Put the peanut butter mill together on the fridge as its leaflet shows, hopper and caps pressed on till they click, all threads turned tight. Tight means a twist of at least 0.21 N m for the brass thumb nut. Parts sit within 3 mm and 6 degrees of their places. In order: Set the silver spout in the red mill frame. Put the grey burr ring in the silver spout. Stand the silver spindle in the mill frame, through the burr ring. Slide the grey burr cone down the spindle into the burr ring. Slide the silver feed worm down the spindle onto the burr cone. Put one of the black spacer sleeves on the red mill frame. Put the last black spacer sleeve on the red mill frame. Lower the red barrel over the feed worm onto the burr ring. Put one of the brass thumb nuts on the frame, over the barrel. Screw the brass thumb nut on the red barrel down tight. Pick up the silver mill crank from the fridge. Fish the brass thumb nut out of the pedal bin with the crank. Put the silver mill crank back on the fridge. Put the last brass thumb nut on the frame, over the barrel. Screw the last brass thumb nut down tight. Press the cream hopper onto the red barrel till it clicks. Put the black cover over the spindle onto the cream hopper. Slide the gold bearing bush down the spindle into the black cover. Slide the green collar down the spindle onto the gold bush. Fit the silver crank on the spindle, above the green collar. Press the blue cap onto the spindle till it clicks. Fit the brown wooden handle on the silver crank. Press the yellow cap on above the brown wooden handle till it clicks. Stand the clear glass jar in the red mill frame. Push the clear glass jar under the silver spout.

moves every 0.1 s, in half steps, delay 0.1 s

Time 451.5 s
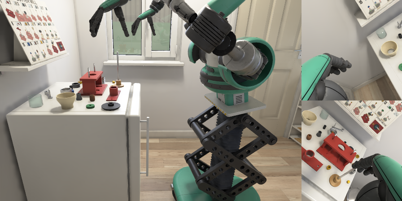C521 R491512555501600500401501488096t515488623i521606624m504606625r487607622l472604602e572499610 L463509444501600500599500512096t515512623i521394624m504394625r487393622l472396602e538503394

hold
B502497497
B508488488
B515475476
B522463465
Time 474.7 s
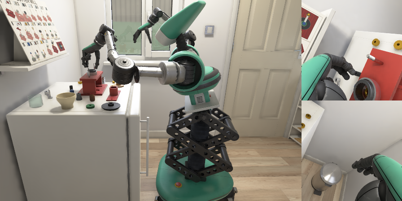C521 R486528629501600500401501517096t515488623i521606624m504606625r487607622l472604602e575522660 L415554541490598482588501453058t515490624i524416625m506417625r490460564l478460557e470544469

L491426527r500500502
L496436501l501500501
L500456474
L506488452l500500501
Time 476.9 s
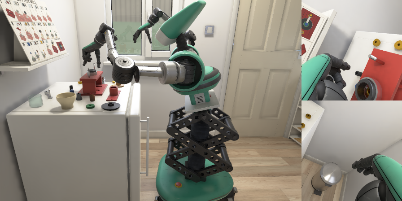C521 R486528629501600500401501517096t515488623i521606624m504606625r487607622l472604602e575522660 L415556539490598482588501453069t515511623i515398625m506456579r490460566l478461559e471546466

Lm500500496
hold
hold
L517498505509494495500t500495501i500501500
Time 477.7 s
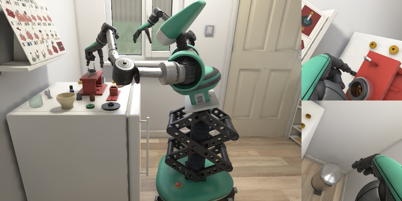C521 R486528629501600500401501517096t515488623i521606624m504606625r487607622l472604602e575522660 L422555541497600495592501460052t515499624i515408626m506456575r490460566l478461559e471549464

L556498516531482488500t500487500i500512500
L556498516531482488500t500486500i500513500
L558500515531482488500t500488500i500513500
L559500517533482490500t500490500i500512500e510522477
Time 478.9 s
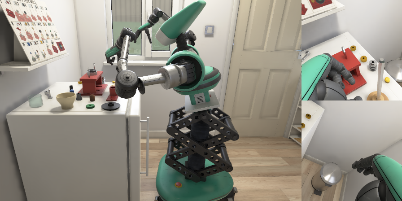C521 R486528629501600500401501517096t515488623i521606624m504606625r487607622l472604602e575522660 L447555550506590542599500486012t515473624i515434625m506457573r490460566l479461559e475560456

L503502508t501500500
L506506523499498498500t500496499i500504499m500500499r500500499l500499499
L507512538t500499500i499499501m500500501r500500499l500499500
L508518545t500496500i500502500m500499500
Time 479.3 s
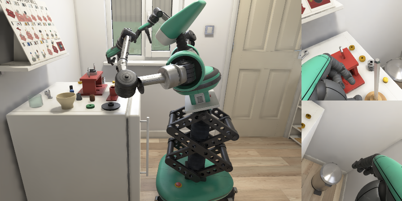C521 R486528629501600500401501517096t515488623i521606624m504606625r487607622l472604602e575522660 L448557555506591542599499487010t515471624i515435625m506457574r490460565l479460559e473559459

L506520546t500501501i500499501m500500501r500500501l500500501
L506520543t500498500i500503500
L505514532t500494499i500507499m500500498r500500499l500500499
L502508516t500501500i500501500m500499500r500500499l501500500
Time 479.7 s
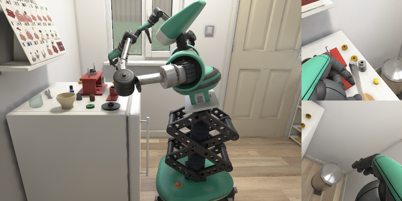C521 R486528629501600500401501517096t515488623i521606624m504606625r487607622l472604602e575522660 L449560562506591542599499487007t515469624i515437625m506457574r490460566l478461560e471561466

Lm500500501r500499500
Lr500500501
hold
Lt500498500i500502500
Lt500495500i500505500
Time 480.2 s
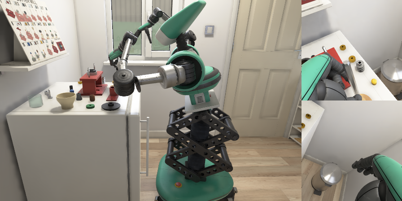C521 R486528629501600500401501517096t515488623i521606624m504606625r487607622l472604602e575522660 L449560563506591542599499487009t515471624i516437625m506457575r490460566l479461560e471561466

hold
Lt500495500i500505500
Lt500496500i501505500
Lt500496500i501505500
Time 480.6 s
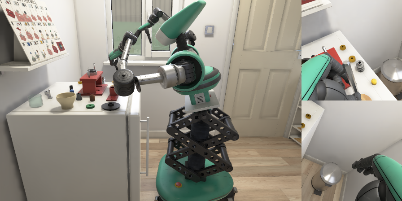C521 R486528629501600500401501517096t515488623i521606624m504606625r487607622l472604602e575522660 L449560563506591542599499487001t515465624i516442626m506457575r490460566l479461560e471561466

Lt500499500i500502500
Lt500495498i500505498m500500499r500500499l500500499
Lt501490496i502510496m500500497r500500497l500500497
Lt501487495i502512495
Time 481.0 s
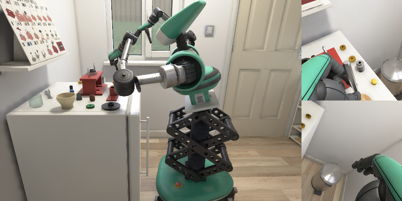C521 R486528629501600500401501517096t515488623i521606624m504606625r487607622l472604602e575522660 L449560563506591542599499487000t515464624i516444626m506457574r490460566l479461559e471561466

L503496500m500500497r500500497
L503480500i502512495m500500497r500500497l501500498
L502464499m500500497l501499498
L500454500m500500497r500500497l501499498
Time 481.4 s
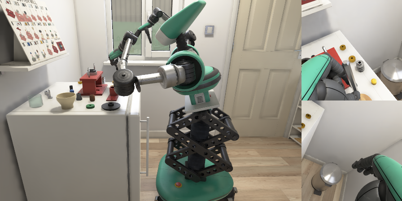C521 R486528629501600500401501517096t515488623i521606624m504606625r487607622l472604602e575522660 L450558563506591542599499487000t515463624i516445625m506456570r490460562l479460556e471559467

L499452498t502488496i502512496m500500497r500500497l500500498e495468509
L499452498500502500500
L491452495500504500500m500500497r500499497l500500498
L475448484500510500500
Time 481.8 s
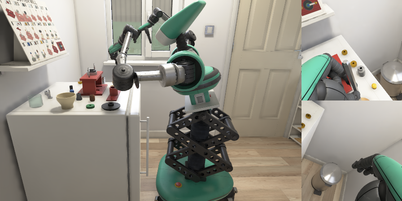C521 R486528629501600500401501517096t515488623i521606624m504606625r487607622l472604602e575522660 L449549563507591542599499486000t515463624i517445625m506456567r490460559l479460554e470553469

L458442472501514502500m500500497l500499498
L440436463501518502500
L428432458500520500500m500499498r499499499
L421434453500522500500
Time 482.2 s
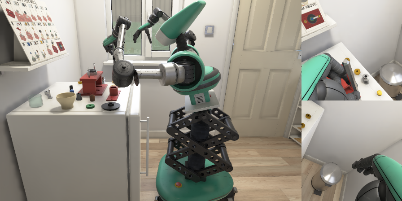C521 R486528629501600500401501517096t515488623i521606624m504606625r487607622l472604602e575522660 L440537557510591541597500476000t515463624i517445626m507456564r490459557l479459552e470549468

L419444449501522502500
L417462443500522503500t503488496m500499499r500499499l500499499
L419480437500520503500
L433494441500516500500
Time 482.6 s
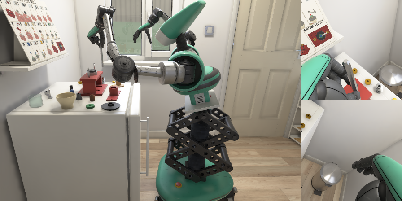C521 R486528629501600500401501517096t515488623i521606624m504606625r487607622l472604602e575522660 L423528547517591539592500461000t515463624i517445626m506455563r490458556l478458551e470545468

L449500451501512502500
L472500474501508502500
L490500490
hold
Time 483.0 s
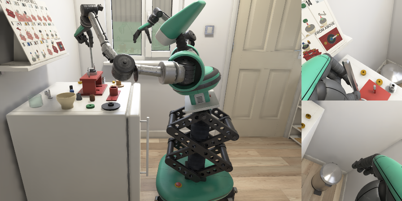C521 R486528629501600500401501517096t515488623i521606624m504606625r487607622l472604602e575522660 L414528538520590538589500454000t515463624i517445626m506454563r490458556l478458551e470544468

hold
hold
L497512500
L496526501
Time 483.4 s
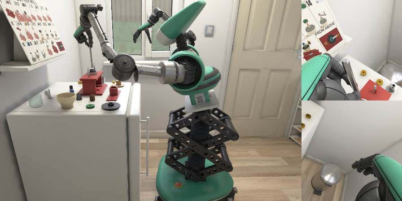C521 R486528629501600500401501517096t515488623i521606624m504606625r487607622l472604602e575522660 L414529539519591538589500454000t516463624i517445626m506454563r490458556l478458551e470545468

L496534501
L498532501
L500520500
hold
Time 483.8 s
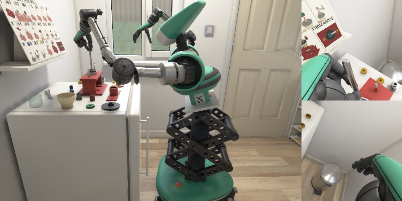C521 R486528629501600500401501517096t515488623i521606624m504606625r487607622l472604602e575522660 L414535539519591538589500454000t516463624i517445626m506454563r490458556l478458551e471549466

hold
hold
hold
L502504499
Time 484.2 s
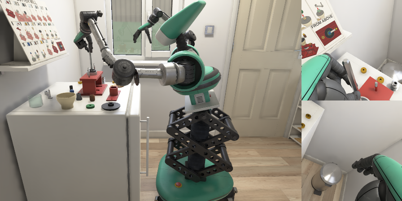C521 R486528629501600500401501517096t515488623i521606624m504606625r487607622l472604602e575522660 L414535539519591538589500454000t516463624i517445626m506454563r490458556l478458551e471549466

L503508498t503488496r500499500e503502490
L502510499
L500506500
L498508501
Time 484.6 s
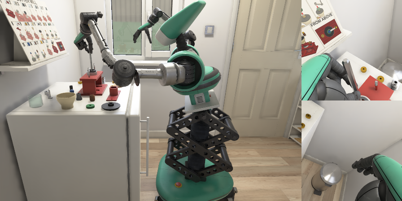C521 R486528629501600500401501517096t515488623i521606624m504606625r487607622l472604602e575522660 L414537538519591538589501454000t516464624i517445626m506454563r490457556l478458551e471550465

L498508501
L500510500
L502508499
L502508499
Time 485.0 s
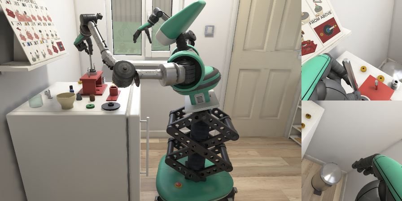C521 R486528629501600500401501517096t515488623i521606624m504606625r487607622l472604602e575522660 L414539539519591538589500454000t516464624i517445626m506454563r490457556l478458551e471551464

L500506500
L500504500
hold
hold
